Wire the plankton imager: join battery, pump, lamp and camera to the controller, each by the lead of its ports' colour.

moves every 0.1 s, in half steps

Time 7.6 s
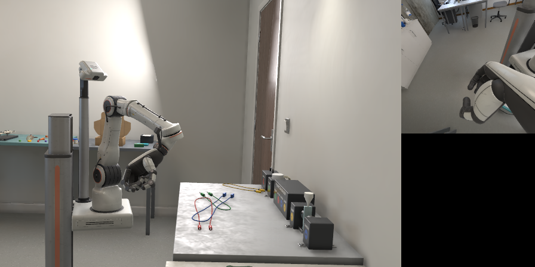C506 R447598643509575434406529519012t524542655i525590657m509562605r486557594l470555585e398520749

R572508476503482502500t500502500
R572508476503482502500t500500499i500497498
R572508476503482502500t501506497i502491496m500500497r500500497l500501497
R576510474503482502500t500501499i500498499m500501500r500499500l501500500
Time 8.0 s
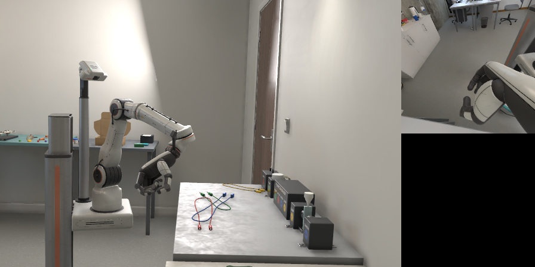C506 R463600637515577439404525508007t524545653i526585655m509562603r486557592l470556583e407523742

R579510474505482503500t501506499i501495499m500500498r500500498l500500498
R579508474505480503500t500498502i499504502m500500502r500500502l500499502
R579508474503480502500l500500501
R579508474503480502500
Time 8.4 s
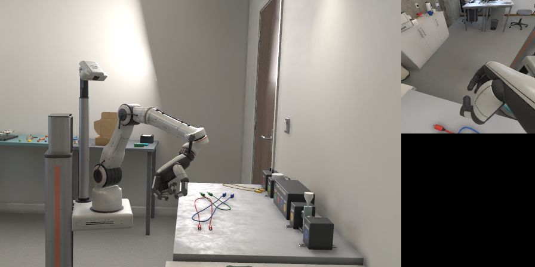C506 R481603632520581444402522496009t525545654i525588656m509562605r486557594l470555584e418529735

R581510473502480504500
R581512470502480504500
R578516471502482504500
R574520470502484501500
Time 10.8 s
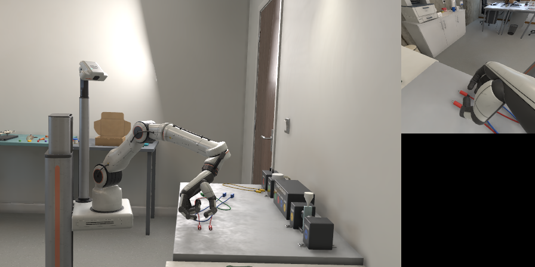C506 R507616618526584452404517477011t524543655i525590656m509562605r486557594l470555585e439548721

R497502491
R497502493
R497504493
R497504493
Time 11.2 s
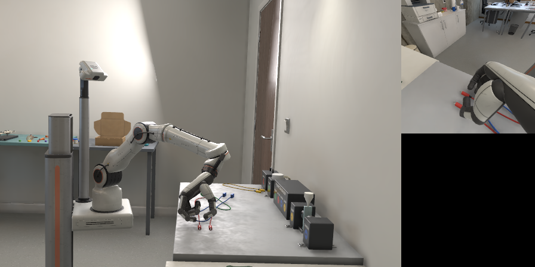C506 R507617616526584452404517477011t524543655i525590656m509562605r486557594l470555585e439549720

R497506493
R496508495
R497510498
R497510501
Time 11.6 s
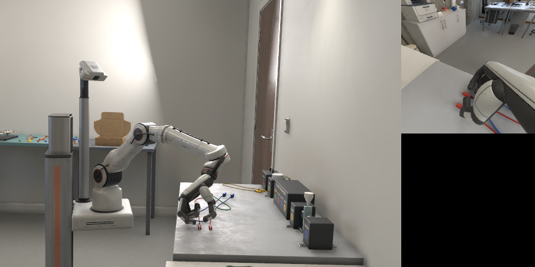C506 R506619615526584452404517477011t524543655i525590656m509562605r486557594l470555585e439550719

R497508501
R497508501
R499508502
R499508502
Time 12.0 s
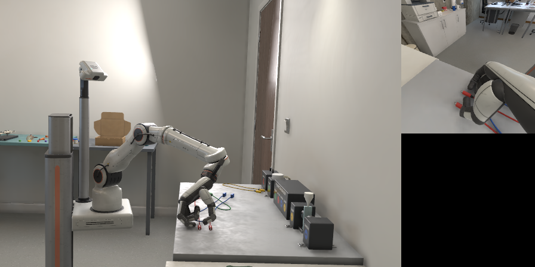C506 R506621615526584452404517477011t524543655i525590656m509562605r486557594l470555585e440550719

R499508502
R497510501
R499510502
R499498502i499501501
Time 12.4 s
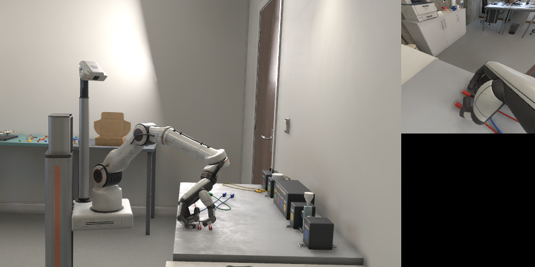C506 R506623615526583452404517477011t524543655i526589655m509562605r486557594l470555585e440550719

Ri499501502
hold
Ri499501501
Ri499501501
hold
Rt500502500i500499501
R499500502501502498500t500505500i500495500
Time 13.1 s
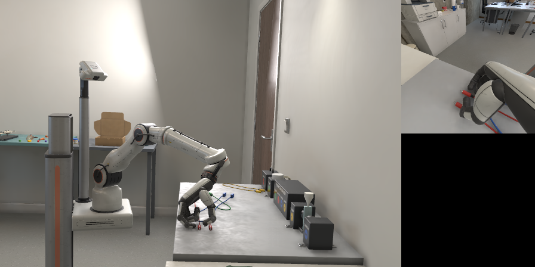C506 R506622615526584452404517477011t524543655i525590657m509562605r486557594l470555585e440550719

R499502502
R499502502500504500500t500504500i501495500
R501502503i501495500
R501502503498504499500t500502500i501495500
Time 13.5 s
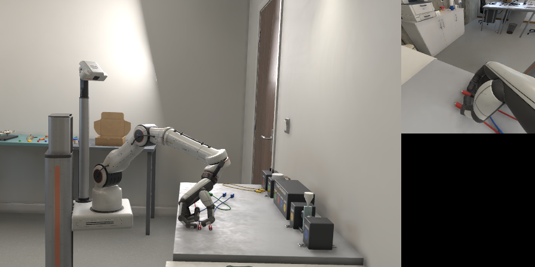C506 R506623615525584451404517480003t525548655i526584656m509561605r486557594l470555585e440551718

R499502502t500503500i500495500
R499502502500504500500t500503500i500496500
Rt500504500i500496501
R499502502500502500500t500499500i500500501
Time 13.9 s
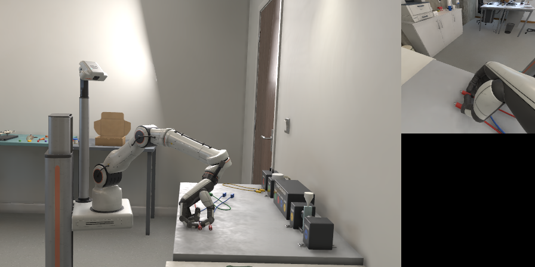C506 R506623615524584451403517482000t525551655i526579656m509561605r486557594l470555585e441552718

Rt500503498i500497498m500500499r500500499l500500499
Rt500504498i500496498m500500497r500501497l501500497
Rm500500496r500500496l501501496
Ri501496499m500500496r500500496
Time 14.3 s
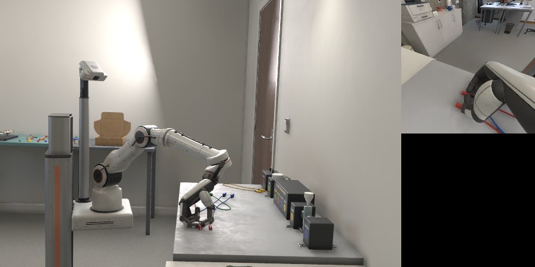C506 R506623615524584451403517482000t524551654i526578656m509562602r486557591l470556582e441552718

Rt501505498i501496498m500500496r500501496l500501497
Rt501506498i501495498m500500496l500501497
R494492501m500500496r500501497l500501497
R486478503500498500500t501507497i501494497m500501497r500501497l500501497
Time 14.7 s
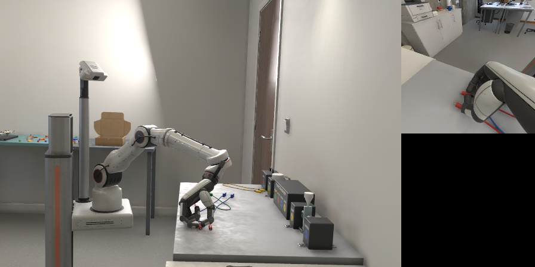C506 R506623615524584451403517482000t525552655i526578657m509562597r486558587l470557578e441552718

R464458507500492500500t501508497i501493497m500501497r500501497
R442444514500486500500i501492496m500501496r499501496l500501497
R427446525500480500500t501509496m500500496l500501497
R421456541502476501500t501510496i502491495m500501496r500501497
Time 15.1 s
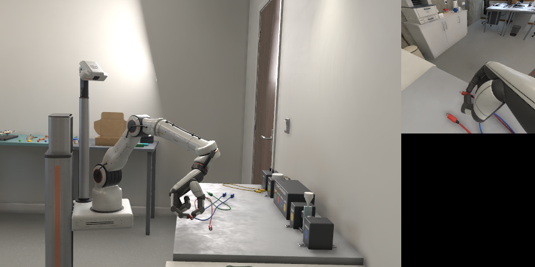C506 R496613618528584453405517472000t524552655i526578657m509563593r486559583l469559575e429538725

R434458561501474503500t501510495r500502498
R460458584502472504500t501511495i502490494r500502498l501500499
R483458600502472504500m500500499
R496462601502476504500
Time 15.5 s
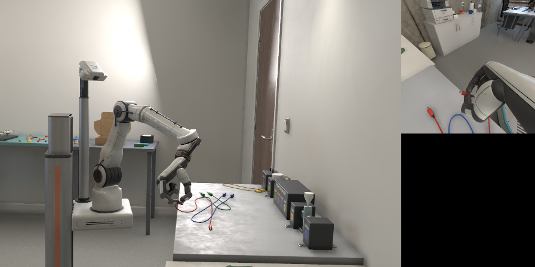C506 R486605634537584460413516453000t524552655i526578657m509564590r486561580l469559573e411525741

R507464604502478504500
R512464603501478503500
R514464604501478503500
R514464604502478504500
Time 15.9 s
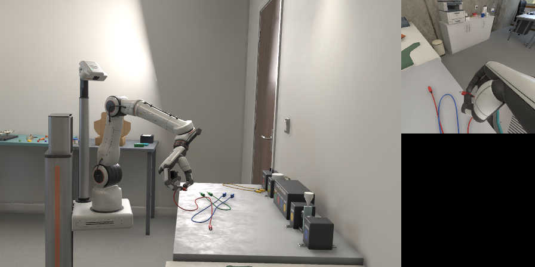C506 R488597657542584466422514439000t524552655i526578657m509564590r486561580l469559573e398520753

R515464602502476504500
R515464605502476501500
R516466603502478501500
R521470604502476504500
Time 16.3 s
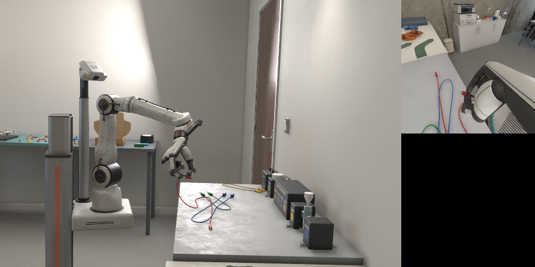C506 R491590680545585473433512426000t524552655i526578657m509564590r486561580l469559573e386519760

R526474603502476504500
R529478602502476501500
R534484603502476501500
R538488604502476501500
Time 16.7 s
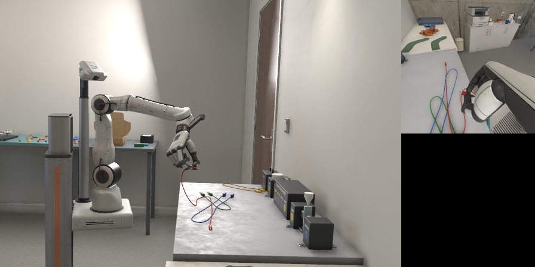C506 R497585703548586481447510416000t524552655i526578657m509564590r486561580l469559573e380519761

R544494603502476501500
R546498602502476501500
R550504600502478501500
R554508598502478501500
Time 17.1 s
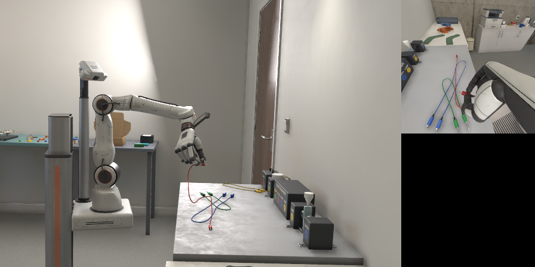C506 R507585725549586488461509408000t524552655i526578657m509564590r486561580l469559573e382519760

R557510597502476501500
R557512597502476501500
R558514596502478501500
R562516593500478500500
